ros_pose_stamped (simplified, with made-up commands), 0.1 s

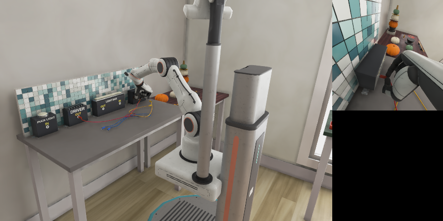R 792 -376 41, 37 -4 -93, -9 -100 0, 0, tips 24 54 155, 27 77 157, 9 63 91, -14 61 81, -31 59 73. Base. Camera -439 947 615, 55 -76 -35, -80 -60 2
pose: {position: {x: 0.7922, y: -0.3757, z: 0.0407}, orientation: {x: 0.981, y: -0.045, z: 0.189, w: 0.009}}
gripper: {position: 0.0000}
thumb: {thumb_x: 0.0236, thumb_y: 0.0540, thumb_z: 0.1546}
index: {index_x: 0.0265, index_y: 0.0769, index_z: 0.1574}
middle: {middle_x: 0.0094, middle_y: 0.0632, middle_z: 0.0906}
ring: {ring_x: -0.0141, ring_y: 0.0610, ring_z: 0.0807}
little: {little_x: -0.0310, little_y: 0.0588, little_z: 0.0732}
base: {forward: 0.0000, left: 0.0000, turn_left: 0.000}

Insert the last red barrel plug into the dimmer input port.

pose: {position: {x: 0.8027, y: -0.3730, z: 0.0414}, orientation: {x: 0.981, y: -0.043, z: 0.189, w: 0.010}}
gripper: {position: 0.0004}
thumb: {thumb_x: 0.0275, thumb_y: 0.0727, thumb_z: 0.1448}
index: {index_x: 0.0301, index_y: 0.0587, index_z: 0.1463}
middle: {middle_x: 0.0094, middle_y: 0.0632, middle_z: 0.0896}
ring: {ring_x: -0.0144, ring_y: 0.0606, ring_z: 0.0805}
little: {little_x: -0.0305, little_y: 0.0585, little_z: 0.0731}
